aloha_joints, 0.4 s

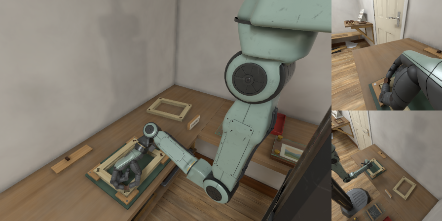R joints -1 -4 108 51 -97 -30, 394 197 48, -44 37 -82, 61 79 3, 7, tips 23 37 129, 24 72 131, 8 53 80, -13 49 72. Torso joints 728. Base. Camera -26 414 720, 57 -62 -54, -73 -68 1
[-0.016, -0.064, 1.882, 0.890, -1.695, -0.517, 0.06, 0.023, 0.037, 0.129, 0.024, 0.072, 0.131, 0.008, 0.053, 0.080, -0.013, 0.049, 0.072, 0.728, 0.000, 0.000, 0.000]

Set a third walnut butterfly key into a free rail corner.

[-0.039, -0.080, 1.930, 0.840, -1.662, -0.527, 0.02, 0.023, 0.039, 0.128, 0.024, 0.068, 0.129, 0.008, 0.053, 0.081, -0.013, 0.049, 0.072, 0.728, 0.000, 0.000, 0.000]
